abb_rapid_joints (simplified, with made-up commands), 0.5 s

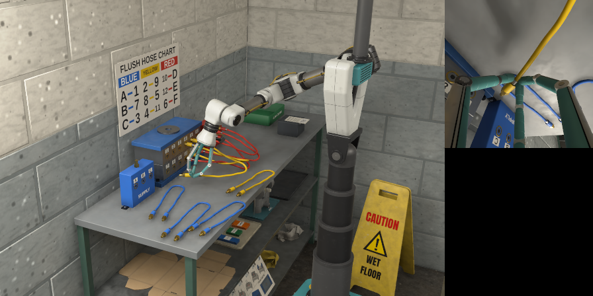R joints 64 10 -92 92 52 -67 -44, 565 184 62, 23 28 -93, -66 75 7, 3, tips 0 -15 198, 2 3 198, -4 4 197. Torso joints 498. Base. Camera -649 1847 1027, 50 -78 -38, -84 -54 1
MoveAbsJ [63.9,10.2,-92.1,92.3,51.5,-67.1,-43.6], v10, fine, tool0;
g_MoveTo 3.2;
Set_thumb [0.0,-14.8,197.8];
Set_index [2.5,3.1,197.8];
Set_middle [-3.9,3.5,196.8];
Set_torso [498.3];
Set_base [0.0,0.0,0.0];

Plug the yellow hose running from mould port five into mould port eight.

MoveAbsJ [60.1,10.7,-87.7,89.7,41.9,-73.2,-13.7], v150, fine, tool0;
g_MoveTo 34.2;
Set_thumb [0.0,11.5,187.6];
Set_index [-26.7,-15.2,179.7];
Set_middle [24.5,-14.3,180.6];
Set_base [-0.1,0.0,0.0];
